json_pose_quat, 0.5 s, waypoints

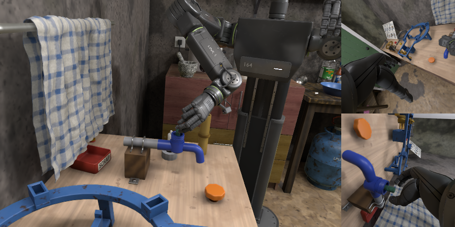R 574 -135 1022, 33 -73 -60, 91 41 0, 34, tips 12 16 104, 20 62 105, 6 63 105, -9 34 55, -18 33 50. L 411 168 1307, 0 0 -100, -100 0 0, 81, tips 13 10 103, 18 -89 104, 3 -89 105, -11 -90 102, -24 -88 86. Base. Camera 1178 146 1315, -82 -43 -36, -49 87 6
{"right": {"position": [0.574, -0.135, 1.022], "rotation": [0.376, 0.485, 0.751, -0.244], "gripper": 0.034, "thumb": [0.012, 0.016, 0.104], "index": [0.020, 0.062, 0.105], "middle": [0.006, 0.063, 0.105], "ring": [-0.009, 0.034, 0.055], "little": [-0.018, 0.033, 0.050]}, "left": {"position": [0.411, 0.168, 1.307], "rotation": [0.001, 0.707, -0.707, 0.000], "gripper": 0.081, "thumb": [0.013, 0.010, 0.103], "index": [0.018, -0.089, 0.104], "middle": [0.003, -0.089, 0.105], "ring": [-0.011, -0.090, 0.102], "little": [-0.024, -0.088, 0.086]}, "base": [0.000, 0.000, 0.000]}

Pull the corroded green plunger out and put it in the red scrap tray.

{"right": {"position": [0.575, -0.138, 1.011], "rotation": [0.376, 0.484, 0.752, -0.243], "thumb": [0.012, 0.015, 0.104], "middle": [0.005, 0.062, 0.105], "ring": [-0.009, 0.034, 0.056]}}
